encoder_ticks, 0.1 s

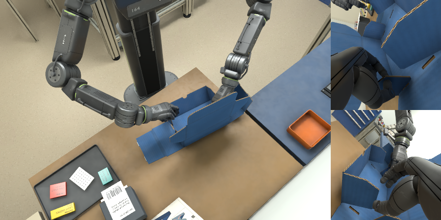R joints 35 44 -46 93 104 -57 -76, 493 -118 87, 17 35 -92, -3 94 35, 32, tips 12 17 104, 20 62 105, 5 62 105, -8 34 55, -18 33 50. L joints 63 42 -92 94 57 -23 -28, 555 86 44, 50 0 -87, -13 99 -7, 0, tips 15 -31 90, 16 -42 92, 5 -38 53, -8 -36 47, -18 -35 43. Torso joints 802. Base. Camera 893 -281 938, -45 17 -88, 45 89 -6
2446,2553,1524,3105,3233,1404,1186,32,12,17,104,20,62,105,5,62,105,-8,34,55,-18,33,50,2764,2529,999,3121,2702,1792,1730,0,15,-31,90,16,-42,92,5,-38,53,-8,-36,47,-18,-35,43,802,0,0,2048

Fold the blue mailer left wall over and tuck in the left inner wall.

2425,2532,1522,3063,3232,1408,1132,32,13,17,104,20,62,105,5,62,105,-9,34,56,-18,33,50,2765,2526,995,3113,2709,1795,1724,0,19,-49,78,20,-24,76,5,-38,53,-8,-35,47,-18,-35,43,801,0,0,2048
